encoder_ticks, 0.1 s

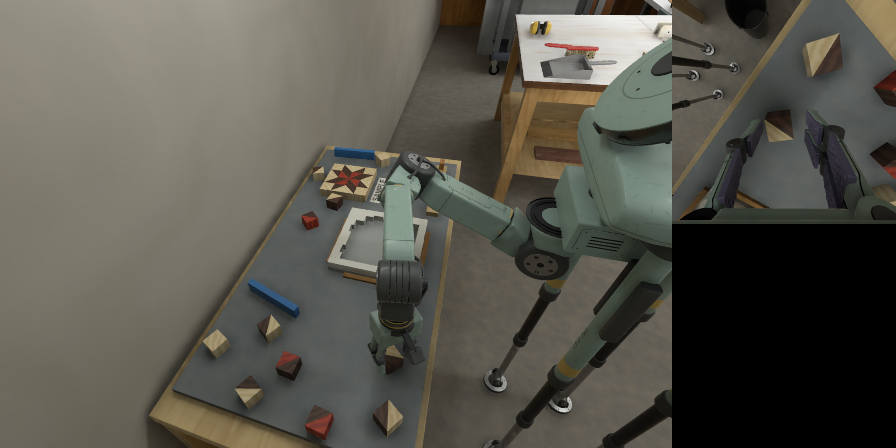R joints 10 112 -77 108 -65 95 -28, 517 330 943, -1 0 -100, 77 63 -1, 54. Torso joints 585. Base. Camera 473 688 1647, 28 -68 -68, -95 -32 -7
2166,3320,1173,3281,1311,3127,1734,54,585,0,0,2048

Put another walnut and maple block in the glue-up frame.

2046,3309,1127,3190,1274,3121,1665,54,585,0,0,2048
